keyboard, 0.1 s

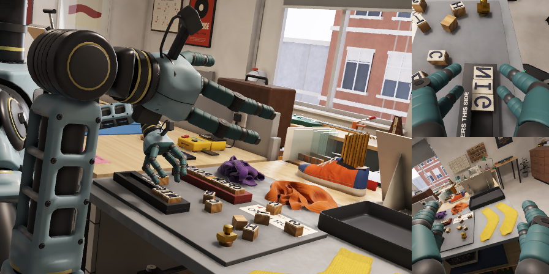R 36 60 610, 74 12 66, 59 37 -72, 112, tips 19 -66 131, 19 66 131, -19 66 131, -19 -66 131. L -52 358 1242, 45 69 -56, -78 0 -63, 51, tips 19 34 131, 19 -34 131, -19 -34 131, -19 33 131. Base. Camera 458, 2 19 98, 99 -13 0

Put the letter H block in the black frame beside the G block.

L> d18 r1 s14 k1 q2
